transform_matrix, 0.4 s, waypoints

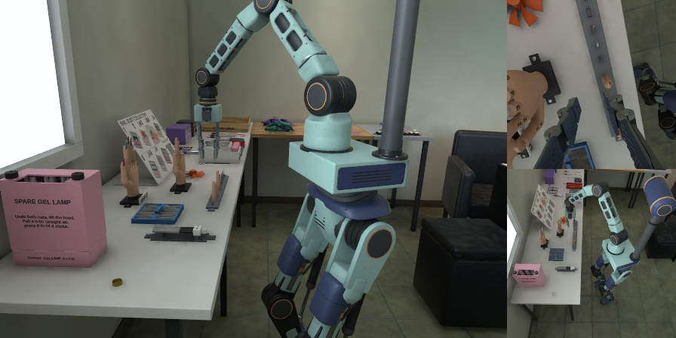R 283 -439 938, 0 0 -100, -94 34 0, 38. Base. Camera 544 894 1255, -30 -91 -27, -95 31 1
matrix: -0.336 -0.942 0.002 0.283 -0.942 0.336 0.004 -0.439 -0.004 0.000 -1.000 0.938; gripper: 0.038
base: 0.000 0.000 0.000

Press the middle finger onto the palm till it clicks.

matrix: -0.343 -0.939 0.000 0.250 -0.939 0.343 0.002 -0.429 -0.002 0.001 -1.000 0.862
